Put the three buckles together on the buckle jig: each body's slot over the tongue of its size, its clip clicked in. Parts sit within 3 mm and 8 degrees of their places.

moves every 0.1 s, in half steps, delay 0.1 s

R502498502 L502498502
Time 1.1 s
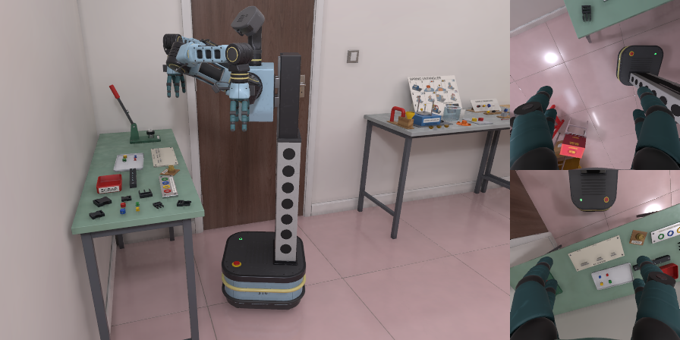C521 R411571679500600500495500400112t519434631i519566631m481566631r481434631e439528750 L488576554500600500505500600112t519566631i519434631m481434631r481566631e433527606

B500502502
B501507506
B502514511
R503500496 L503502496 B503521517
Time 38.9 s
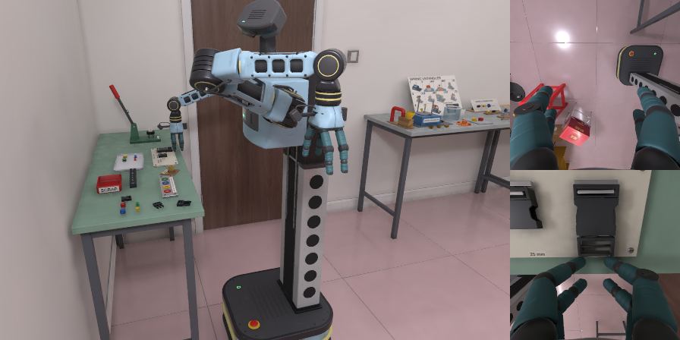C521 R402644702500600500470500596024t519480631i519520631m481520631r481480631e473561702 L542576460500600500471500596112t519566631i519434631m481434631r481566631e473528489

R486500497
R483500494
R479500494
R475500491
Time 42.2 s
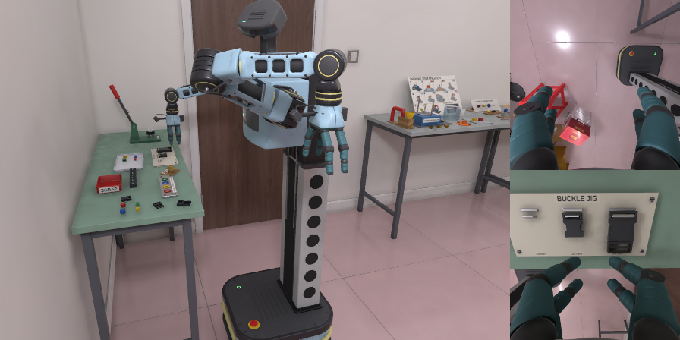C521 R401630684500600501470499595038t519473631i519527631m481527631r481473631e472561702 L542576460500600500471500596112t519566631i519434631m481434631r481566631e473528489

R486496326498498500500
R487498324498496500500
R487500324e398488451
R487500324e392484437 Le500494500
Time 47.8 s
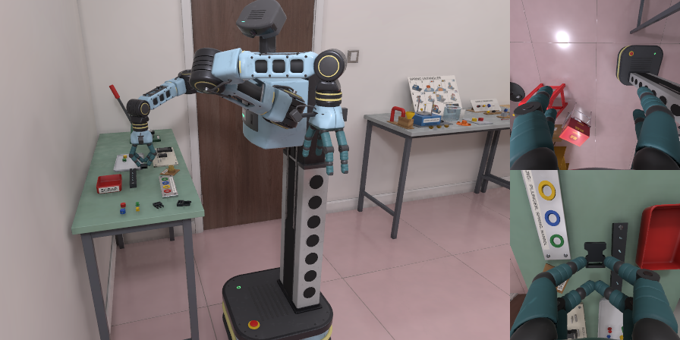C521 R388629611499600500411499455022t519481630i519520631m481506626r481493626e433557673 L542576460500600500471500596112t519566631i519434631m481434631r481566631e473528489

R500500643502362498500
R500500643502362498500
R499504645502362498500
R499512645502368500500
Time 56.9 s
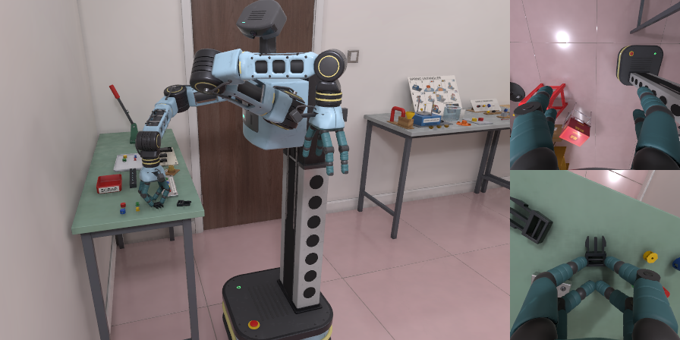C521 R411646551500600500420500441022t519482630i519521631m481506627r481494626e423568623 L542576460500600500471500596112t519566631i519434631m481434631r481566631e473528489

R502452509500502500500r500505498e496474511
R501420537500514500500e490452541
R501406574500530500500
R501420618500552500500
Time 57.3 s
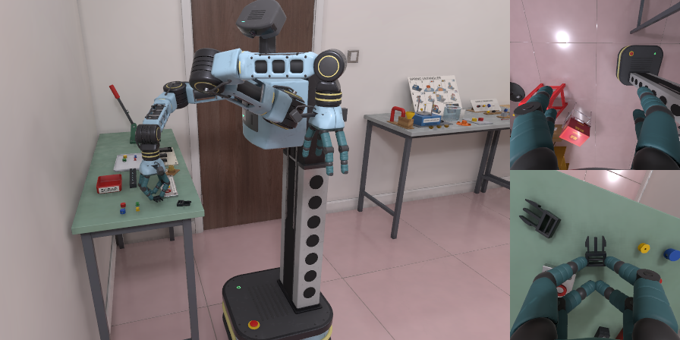C521 R411637555500600500416500446022t519482630i519521631m481506627r481494626e422562629 L542576459500600500471500596112t519566631i519434631m481434631r481566631e473528489

R502444651500570498500
R503470670500582498500e521478657
R503486678502590498500e539484663
R504494680502592498500e555492660
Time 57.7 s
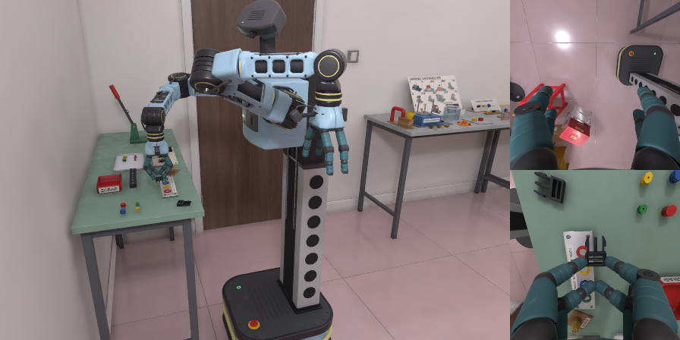C521 R411629583500600499401500490022t519482630i519521631m481506627r481494626e424557654 L542576460500600500471500596112t519566631i519434631m481434631r481566631e473528489

R506498681502592498500e573496655
R506498681502592498500e590498651
R506500681502594498500
R504500680502594498500
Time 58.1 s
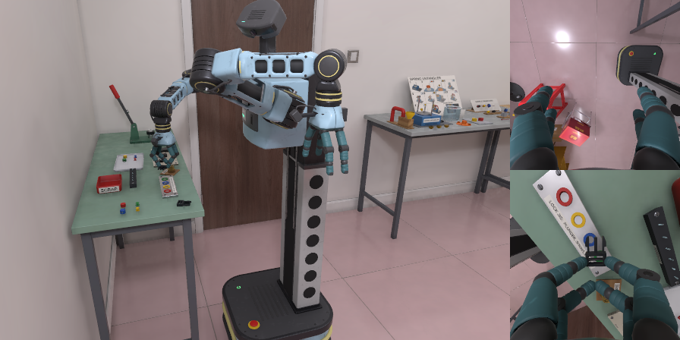C521 R411629612500600499408500540022t519482630i519521631m481506627r481494626e437557679 L542576460500600500471500596112t519566631i519434631m481434631r481566631e473528489

R504500680502594498500
R506500681502592498500
R506502681502592498500
R505512678502588500500
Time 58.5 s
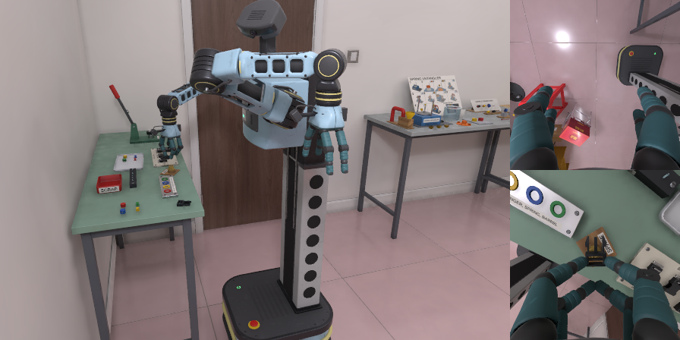C521 R411629641500600499439501580022t519482630i519521631m481506627r481494626e458560696 L542576460500600500471500596112t519566631i519434631m481434631r481566631e473528489

R504524670502580500500
R504544642502560500500
R505560607502540498500
R503564566
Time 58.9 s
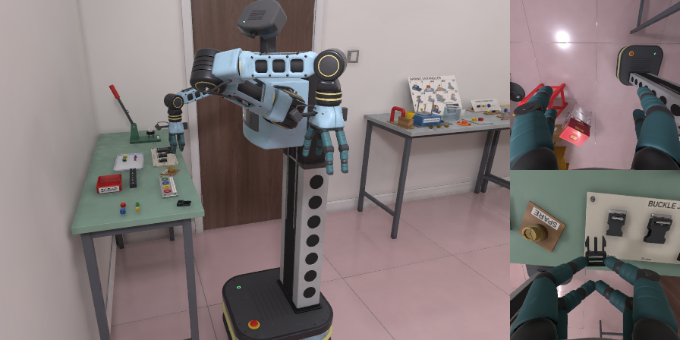C521 R412635661500600499466501594022t519482630i519521631m481506627r481494626e473561702 L542576460500600500471500596112t519566631i519434631m481434631r481566631e473528489

R503556533502510500500
R504536513
hold
hold
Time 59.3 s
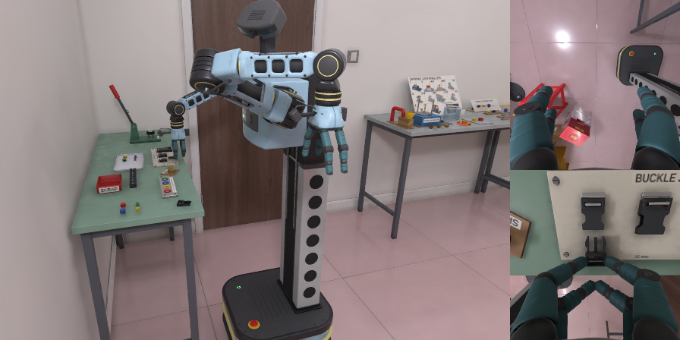C521 R412642665500600500470501595022t519482630i519521631m481506627r481494626e473561702 L542576460500600500471500596112t519566631i519434631m481434631r481566631e473528489

hold
hold
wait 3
R501498496
hold
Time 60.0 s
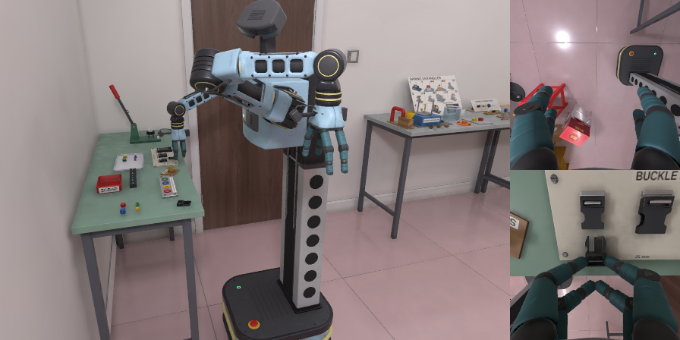C521 R412643665500600500470500596022t519482630i519521631m481506627r481494626e473561702 L542576460500600500471500596112t519566631i519434631m481434631r481566631e473528489

hold
R502500500
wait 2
R500502498502500498500
R497504495503500496500
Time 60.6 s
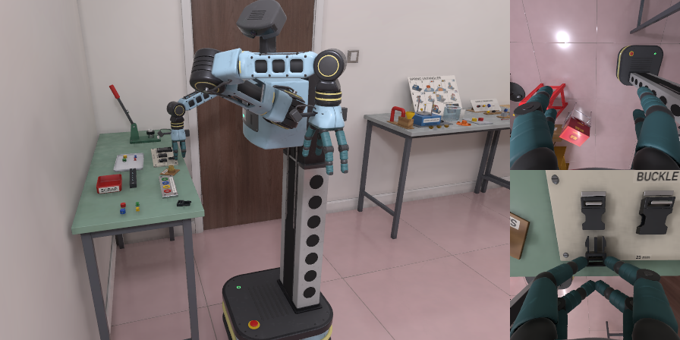C521 R412643665500600500470500596022t519482630i519521631m481506627r481494626e473561702 L542576460500600500471500596112t519566631i519434631m481434631r481566631e473528489

R497506493503500495500
R499506496
R497504495
R495500497
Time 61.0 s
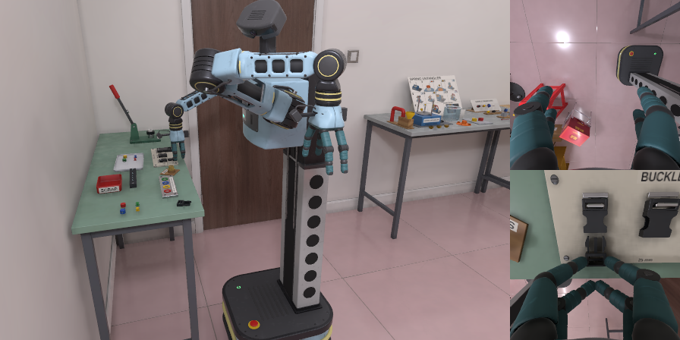C521 R411644664503600501470500595022t519482630i519521631m481506627r481494626e470561701 L542576460500600500471500596112t519566631i519434631m481434631r481566631e473528489

R491498496
R487498495
R483500494500500502500
R481502494497500504500t500509497i500483494m500496498r500504498
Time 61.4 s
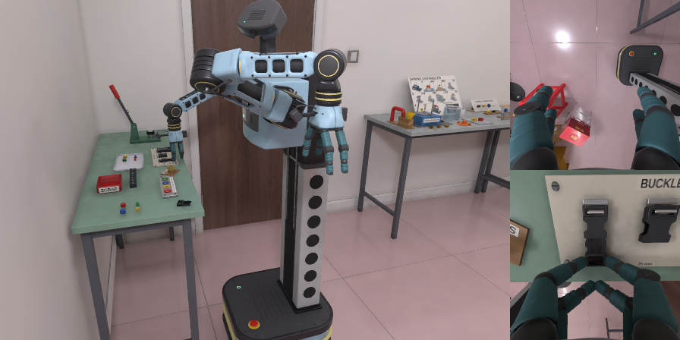C521 R409644663503600501470500596022t519482630i519521631m481506627r481494626e468561700 L542576460500600500471500596112t519566631i519434631m481434631r481566631e473528489

R483502494497500505500t500503499i500494498m500499499r500501499
R485500495t500499500i500501500m500501500r500499500
R489500496499500504500t500497500i500503500m500503500r500497500
R496498499t500495500i500505500m500505501r500495501
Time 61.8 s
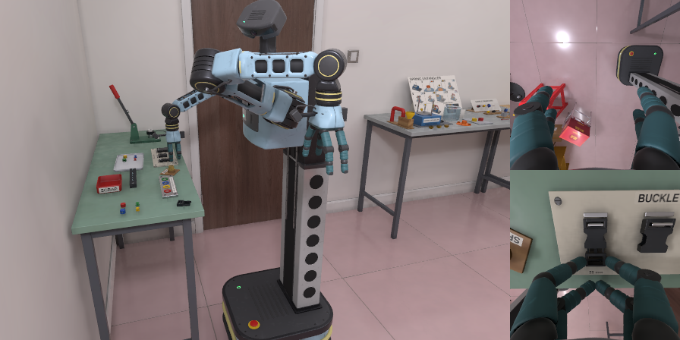C521 R406644662500600500470500596027t519479631i519523631m481509627r481492626e466561700 L542576460500600500471500596112t519566631i519434631m481434631r481566631e473528489

R515498507t500493500i500507500m500512503r500487503
R530498512t500505500i500495500m500504504r500496504
R535500511t500511500i500489500m500502503r500497503
R527500509m500499502r500500502
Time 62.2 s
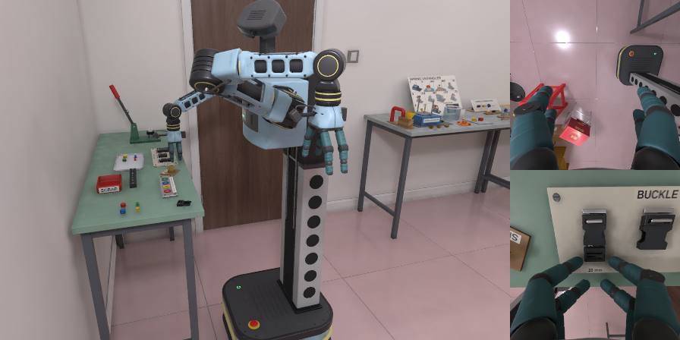C521 R410644664500600500470500596019t519484631i519519631m481515630r481486630e470561701 L542576460500600500471500596112t519566631i519434631m481434631r481566631e473528489

Rt500504500i500490500m500497501r500502501
R506500501t500504500i500495500m500497500r500503501
R500500498i500496500m500497500
Rt500505499i500494498m500493498r500506498
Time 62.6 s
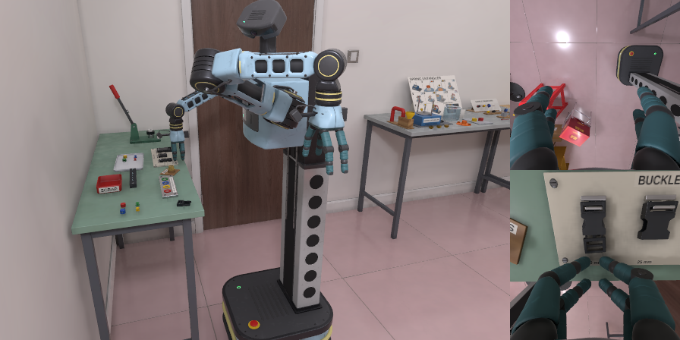C521 R411644664500600500471500596009t519488631i519513631m481512631r481488631e471561701 L542576460500600500471500596112t519566631i519434631m481434631r481566631e473528490

R498500500t500509496i500486494m500486494r500513494
R498500500t500512494i500482491m500482491r500518491
Rt500497502i500503502m500504502r500497502
hold
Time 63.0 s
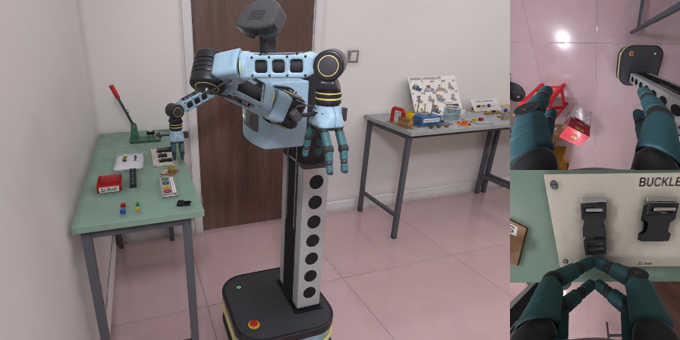C521 R410644664500600500470500596000t519492630i519507629m481507629r481492629e471561701 L542576460500600500471500596112t519566631i519434631m481434631r481566631e473528489

Rt500496502
Rt500497501
hold
Rt500498501
R498502500
R495502497t500498501i500502501
R487502495
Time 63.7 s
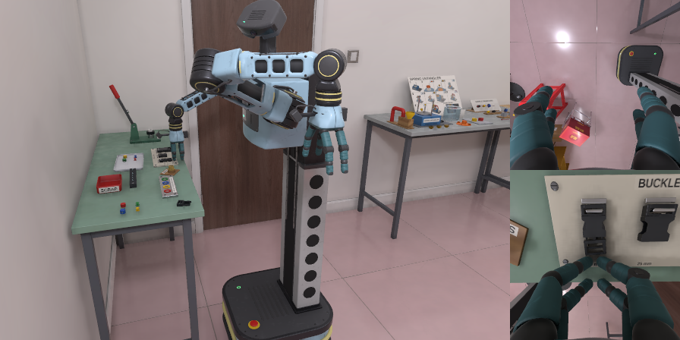C521 R410644664500600500470500596005t518490631i519510631m481511631r481489631e470561701 L542576460500600500471500596112t519566631i519434631m481434631r481566631e473528490

R483502494
R479502494
R477502491
R473504491i500502501
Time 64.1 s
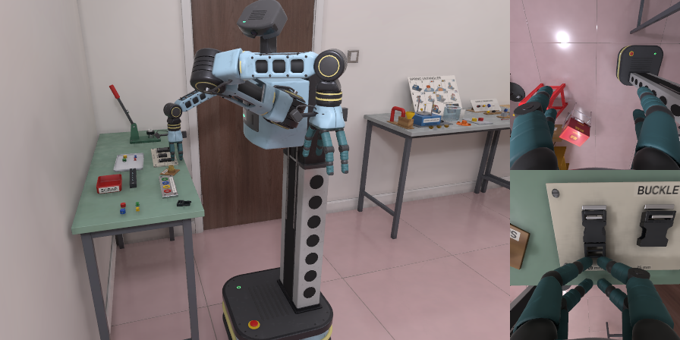C521 R408644663501600500471500596005t518489631i519510631m481511631r481489631e468561700 L543576460500600500471500596112t519566631i519434631m481434631r481566631e473528490

R471504490t501498501
R469504490
R469504492
R477504493t502497500
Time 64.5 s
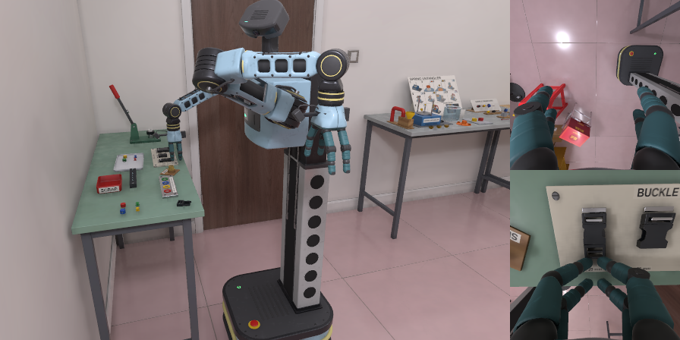C521 R408644663501600500471500596005t517489631i519511631m481511631r481489631e466561700 L544576460499600500471500596112t519566631i519434631m481434631r481566631e473528490

R490504498i500503500
R494504499t503498501
Rt503498501
R493502496i500503501
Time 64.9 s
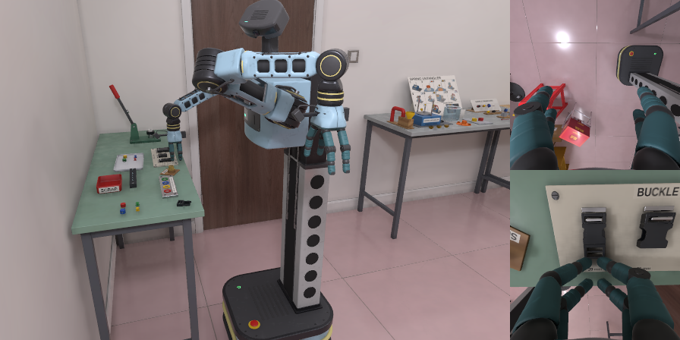C521 R408644663501600500471500596006t518489631i519511630m481511631r481489631e467561700 L543576460500600500471500596112t519566631i519434631m481434631r481566631e473528490

hold
hold
hold
R498502500500500500500
Ri500503502
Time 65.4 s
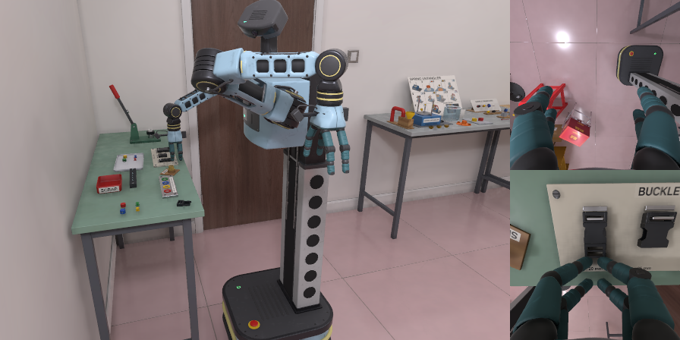C521 R408644663500600500470500596006t519489631i519511631m481511631r481489631e468561700 L543576460500600500471500596112t519566631i519434631m481434631r481566631e473528489

hold
R496502499t501497502
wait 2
R498504500t501498501
R494504499
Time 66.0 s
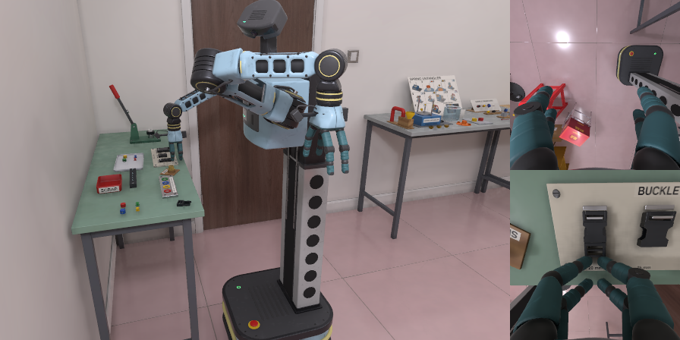C521 R408644663500600500470500596006t519489631i519511631m481511631r481489631e468561700 L543576460500600500471500596112t519566631i519434631m481434631r481566631e473528490

R488504498t500498501
R481504494
R475504493
R471506492
R467506491
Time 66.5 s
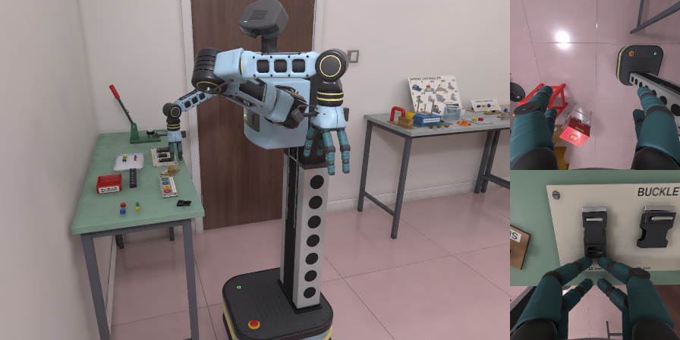C521 R408644663501600500471500596006t518489632i519511631m481511631r481489631e467561700 L543576460500600500471500596112t519566631i519434631m481434631r481566631e473528490

R465506491
R465506491t502498500i500502500
R473506494
R492506498500500500500 B500500500
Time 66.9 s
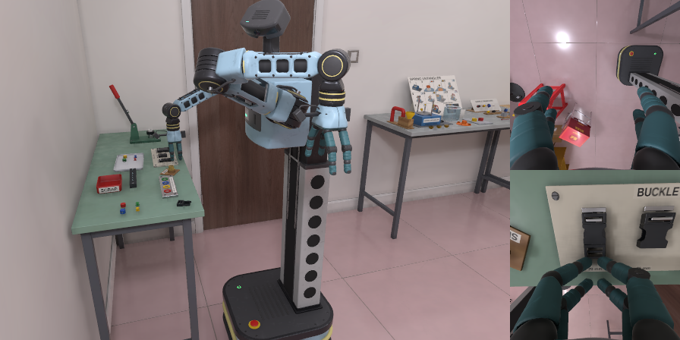C521 R408644663502600500471500596006t518488631i519511631m481511631r481489631e465561699 L544576460499600500471500596112t519566631i519434631m481434631r481566631e472528490

R492504498
Ri500503501
R490504498
hold
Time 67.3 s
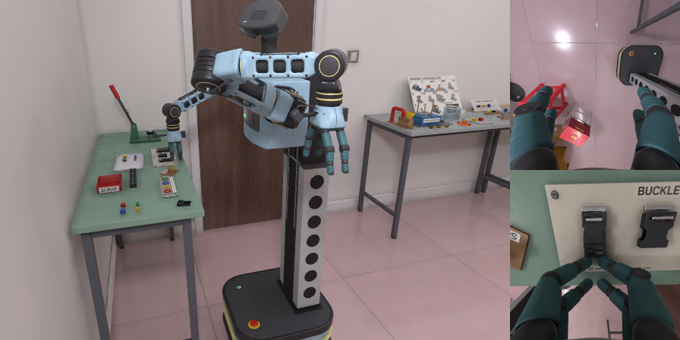C521 R408644663502600500471500596006t518488631i519511631m481511631r481489631e467561700 L543576460500600500471500596112t519566631i519434631m481434631r481566631e473528490

R490502498t502499501
R492502498
R494502499
R496502499500500500500
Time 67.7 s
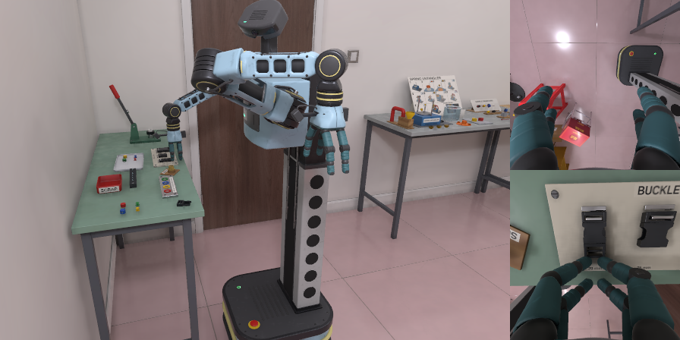C521 R408644663502600500471500596007t519489631i519511631m481511631r481489631e467561700 L543576460500600500471500596112t519566631i519434631m481434631r481566631e473528490

R496500499
R502502500
R509504504499498504500
R513504505
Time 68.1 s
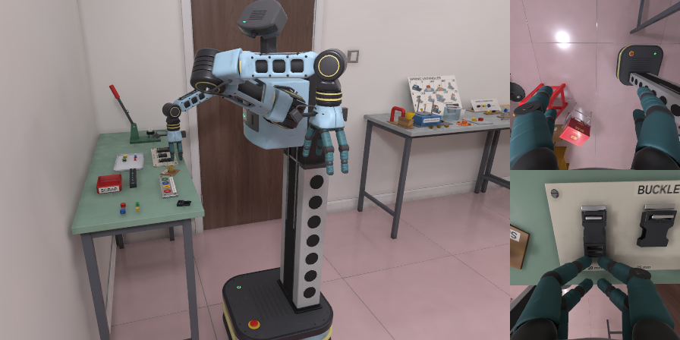C521 R409644663501600500471500596007t520489631i519512631m481511631r481489631e468561700 L542576460500600500471500596112t519566631i519434631m481434631r481566631e473528490

hold
Ri500501501
hold
hold
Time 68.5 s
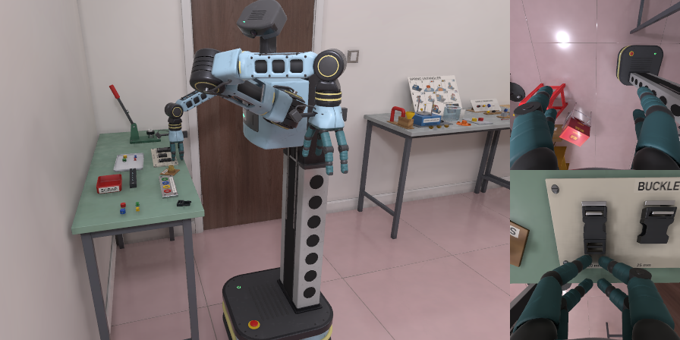C521 R409644664500600500470500595008t521488631i519512631m481511631r481489631e470561701 L542576460500600500471500596112t519566631i519434631m481434631r481566631e473528490

R504500501t499500501
R504478499t499500500i500500501
R504452493500496500500t498494500i500506501m500506500r500494500
R509430457500478500500t498482500i500517500m500518500r500482500
R515422415500456500500t499483500i500517499m500518500r500482500
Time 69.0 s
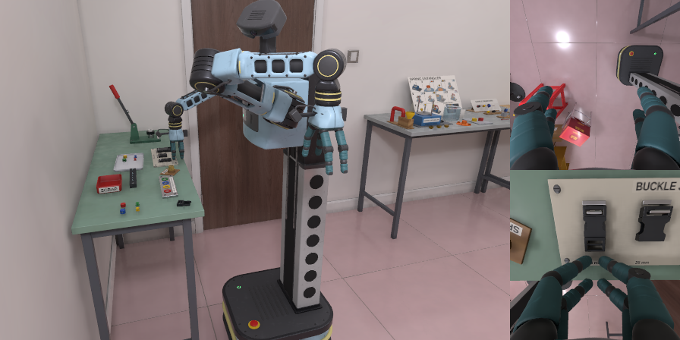C521 R410638662500600500468500595019t519482632i519517633m481516631r481484631e472560702 L542576460500600500471500596112t519566631i519434631m481434631r481566631e473528490

R521438374500422500500
R526460348500396500500i500505499
R529482335500378500500
R532494331500370500500e384502440
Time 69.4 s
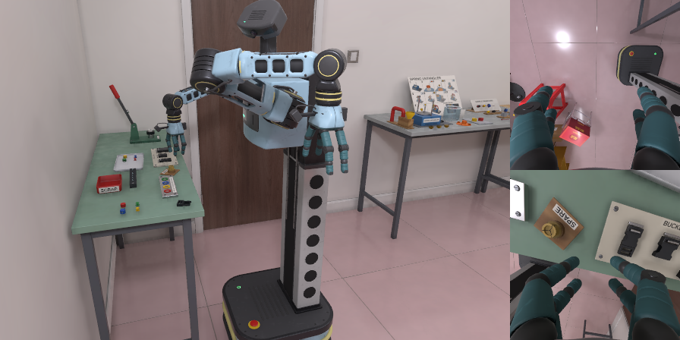C521 R413630640500600500426500568042t518471632i519529631m481529631r481471631e462560698 L542576460500600500471500596112t519566631i519434631m481434631r481566631e473528490

R532498329500366500500e377498424
R532500329498366500500
R533500327498366498500
R533500327498366498500
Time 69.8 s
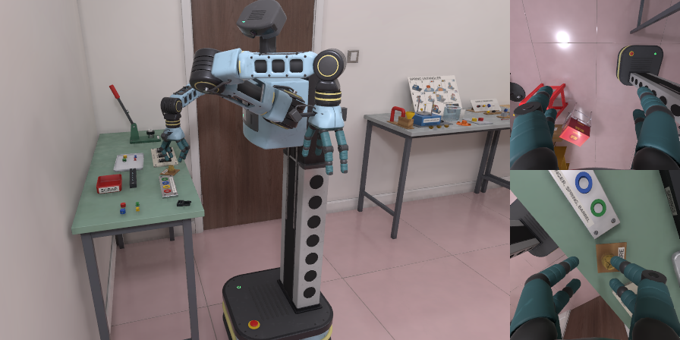C521 R417630616500600501400500509042t518471632i519529631m481530631r481470631e442560684 L542576460500600500471500596112t519566631i519434631m481434631r481566631e473528490

R533500327498366498500
R531500327498366500500
R533500327498366500500e428504339
R533502327498366500500e446500334
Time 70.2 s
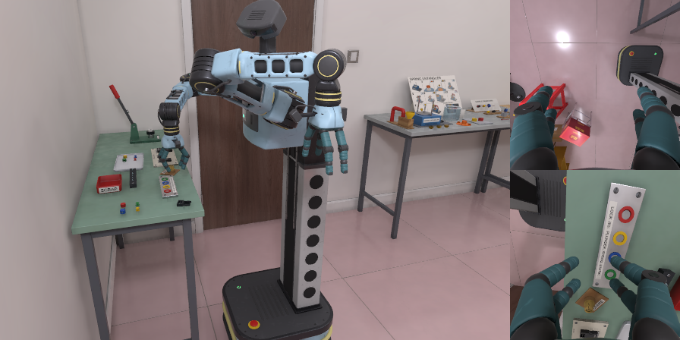C521 R423630586500600502426501432042t518471632i519529631m481530631r481470631e426561660 L542576460500600500471500596112t519566631i519434631m481434631r481566631e473528490

R533504327496372499500e465502332
R532508331496382499500e482510335
R528522351496410499500e497518351
R524534378498438500500
